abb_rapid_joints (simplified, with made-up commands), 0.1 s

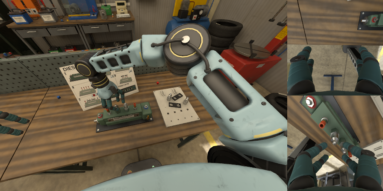R joints 112 -11 -116 68 127 -88 106, 416 57 188, -17 -22 -96, 79 -62 0, 37, tips 18 -26 131, 19 27 131, -19 26 131, -19 -26 131. L joints 119 97 -90 124 -75 116 -59, 316 398 306, 0 0 -100, 0 -100 0, 112, tips 19 66 131, 19 -66 131, -19 -66 131, -19 66 131. Torso joints 783. Base. Head -13 52. Camera 127 -14 596, 60 -14 -78, -22 -98 0
T_ROB_R: MoveAbsJ [111.9,-10.6,-116.4,68.1,127.2,-87.8,105.6], v10, fine, tool0;
T_ROB_R: g_MoveTo 36.7;
T_ROB_R: Set_thumb [18.0,-26.2,131.2];
T_ROB_R: Set_index [18.6,26.7,130.6];
T_ROB_R: Set_middle [-18.6,25.6,131.0];
T_ROB_R: Set_ring [-18.6,-25.6,131.0];
T_ROB_L: MoveAbsJ [119.3,96.7,-89.9,124.4,-75.5,115.8,-59.0], v10, fine, tool0;
T_ROB_L: g_MoveTo 111.7;
T_ROB_L: Set_thumb [18.6,66.1,131.0];
T_ROB_L: Set_index [18.6,-66.1,131.0];
T_ROB_L: Set_middle [-18.6,-66.1,131.0];
T_ROB_L: Set_ring [-18.6,66.1,131.0];
Set_torso [782.5];
Set_base [0.0,0.0,0.0];
Set_head [-12.7,51.6];

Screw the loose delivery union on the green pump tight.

T_ROB_R: MoveAbsJ [112.5,-13.1,-115.4,69.7,118.7,-89.9,78.0], v100, fine, tool0;
T_ROB_R: g_MoveTo 37.1;
T_ROB_R: Set_thumb [19.0,-26.2,131.1];
T_ROB_R: Set_index [18.6,27.2,130.5];
T_ROB_R: Set_middle [-18.6,26.0,130.5];
T_ROB_R: Set_ring [-18.6,-25.8,130.5];
T_ROB_L: MoveAbsJ [119.3,96.7,-89.9,124.4,-75.4,115.8,-59.0], v10, fine, tool0;
